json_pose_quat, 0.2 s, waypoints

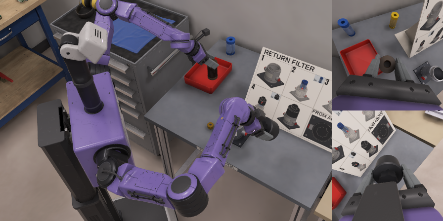R 611 -178 216, 61 7 -79, -8 -99 -15, 76. L 567 240 193, 65 -1 -76, 0 -100 1, 42. Base. Camera 183 -886 1269, 8 65 -75, 96 -26 -11
{"right": {"position": [0.611, -0.178, 0.216], "rotation": [0.059, -0.945, 0.061, -0.317], "gripper": 0.076}, "left": {"position": [0.567, 0.240, 0.193], "rotation": [0.004, 0.939, -0.001, 0.344], "gripper": 0.042}, "base": [0.000, 0.000, 0.000]}

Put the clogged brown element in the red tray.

{"right": {"position": [0.610, -0.177, 0.217], "rotation": [0.060, -0.946, 0.059, -0.313], "gripper": 0.067}, "left": {"position": [0.564, 0.332, 0.132], "rotation": [-0.024, 0.937, 0.063, 0.344], "gripper": 0.032}}
